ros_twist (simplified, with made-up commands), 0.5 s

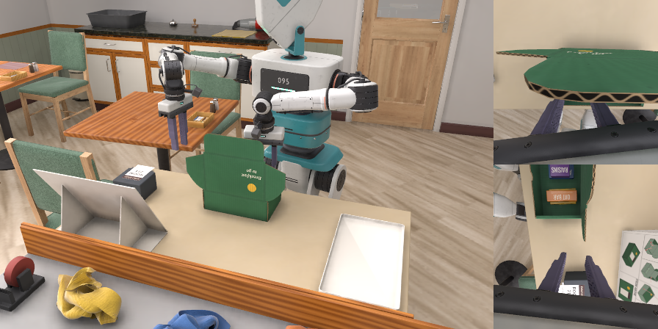R 519 -205 237, -1 0 -100, 100 5 -1, 40. L 396 66 151, -11 -4 -99, 37 -93 0, 50. Base. Camera 1542 728 845, -75 -48 -45, -54 84 -1

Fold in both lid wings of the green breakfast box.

right_twist: {linear: {x: 0.023, y: 0.060, z: 0.024}, angular: {x: 0.00, y: 0.00, z: 0.25}}
right_gripper: {position: 0.040}
left_twist: {linear: {x: -0.013, y: 0.205, z: 0.112}, angular: {x: 0.10, y: -0.07, z: 1.21}}
left_gripper: {position: 0.041}
cmd_vel: {linear: {x: 0.000, y: 0.000}, angular: {z: 0.000}}
